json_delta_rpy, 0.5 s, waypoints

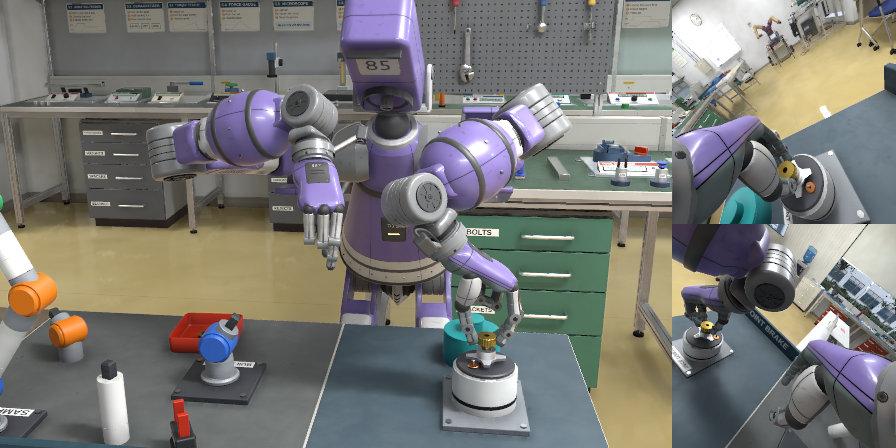R 546 -65 210, 0 0 -100, 97 26 0, 22, tips 15 21 124, 15 72 126, 6 43 74, -10 40 66. L 591 166 113, 0 0 -100, 19 -98 0, 21, tips 15 -28 124, 23 -64 125, 6 -63 125, -10 -43 56. Base. Camera 1545 91 558, -95 -14 -29, -14 99 -1

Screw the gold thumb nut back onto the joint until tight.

{"right": {"position": {"x": 0.3, "y": 0.7, "z": -1.0}, "thumb": {"thumb_x": 0.1, "thumb_y": 0.1, "thumb_z": 0.0}, "index": {"index_x": -0.1, "index_y": -0.4, "index_z": -0.1}, "middle": {"middle_x": -0.5, "middle_y": 0.6, "middle_z": 0.2}, "ring": {"ring_x": 0.4, "ring_y": 0.3, "ring_z": -0.1}}, "left": {"position": {"x": -0.4, "y": 0.2, "z": -0.7}, "rotation": {"roll": -0.3, "pitch": 0.3, "yaw": -63.0}, "grip": 0.06, "thumb": {"thumb_x": 0.0, "thumb_y": -16.0, "thumb_z": -4.1}, "index": {"index_x": -0.7, "index_y": 5.6, "index_z": -1.5}, "middle": {"middle_x": 0.9, "middle_y": 5.9, "middle_z": -2.6}, "ring": {"ring_x": 0.0, "ring_y": 0.8, "ring_z": 0.5}}, "base": {"forward": 0.2, "left": 0.5, "turn_left": 0.0}}
